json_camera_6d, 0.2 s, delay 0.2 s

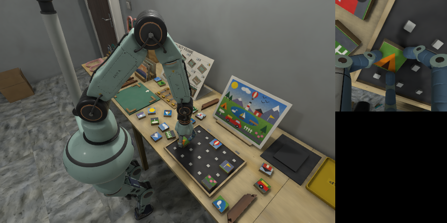R 88 156 950, 4 73 68, 61 53 -60, 43, tips 0 -25 144, 28 14 146, -28 15 146. Base. Camera 805, -4 -73 -69
{"arm": {"position": [0.088, 0.156, 0.950], "rotation": [0.793, -0.441, 0.419, 0.607, 0.526, -0.596], "gripper": 0.043, "thumb": [0.000, -0.025, 0.144], "index": [0.028, 0.014, 0.146], "middle": [-0.028, 0.015, 0.146]}, "base": [0.000, 0.000, 0.000]}

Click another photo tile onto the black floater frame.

{"arm": {"position": [0.088, 0.154, 0.948], "rotation": [0.793, -0.440, 0.421, 0.608, 0.525, -0.596], "gripper": 0.028, "thumb": [0.000, -0.022, 0.143], "index": [0.016, 0.009, 0.142], "middle": [-0.016, 0.009, 0.142]}, "base": [0.000, 0.000, 0.000]}
